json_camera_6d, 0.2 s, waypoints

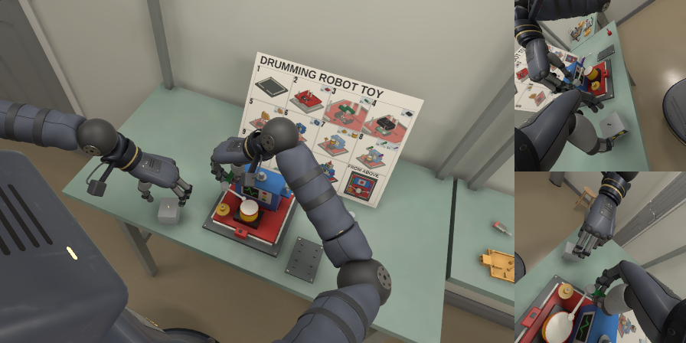R -68 17 829, -5 57 82, -91 -36 19, 8, tips 15 36 124, 24 59 125, 6 59 125, -10 43 56, -22 42 51. L -218 65 823, -6 59 81, -100 -5 -4, 59, tips 15 -10 124, 24 -84 125, 6 -84 125, -10 -41 66, -21 -39 60. Base. Camera 1591, 5 -60 -80
{"right": {"position": [-0.068, 0.017, 0.829], "rotation": [-0.409, 0.740, -0.534, -0.911, -0.364, 0.194], "gripper": 0.008, "thumb": [0.015, 0.036, 0.124], "index": [0.024, 0.059, 0.125], "middle": [0.006, 0.059, 0.125], "ring": [-0.010, 0.043, 0.056], "little": [-0.022, 0.042, 0.051]}, "left": {"position": [-0.218, 0.065, 0.823], "rotation": [-0.013, 0.807, -0.590, -0.998, -0.045, -0.039], "gripper": 0.059, "thumb": [0.015, -0.010, 0.124], "index": [0.024, -0.084, 0.125], "middle": [0.006, -0.084, 0.125], "ring": [-0.010, -0.041, 0.066], "little": [-0.021, -0.039, 0.060]}, "base": [0.000, 0.000, 0.000]}

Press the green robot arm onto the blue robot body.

{"right": {"position": [-0.069, 0.017, 0.831], "rotation": [-0.409, 0.740, -0.534, -0.911, -0.364, 0.194], "gripper": 0.000, "thumb": [0.017, 0.057, 0.116], "index": [0.022, 0.048, 0.121], "middle": [0.006, 0.049, 0.120], "ring": [-0.011, 0.043, 0.056], "little": [-0.021, 0.042, 0.051]}, "left": {"position": [-0.218, 0.065, 0.823], "rotation": [-0.014, 0.807, -0.590, -0.998, -0.045, -0.039], "gripper": 0.059, "thumb": [0.015, -0.010, 0.124], "index": [0.024, -0.084, 0.125], "middle": [0.006, -0.084, 0.125], "ring": [-0.010, -0.041, 0.066], "little": [-0.021, -0.040, 0.060]}, "base": [0.000, 0.000, 0.000]}
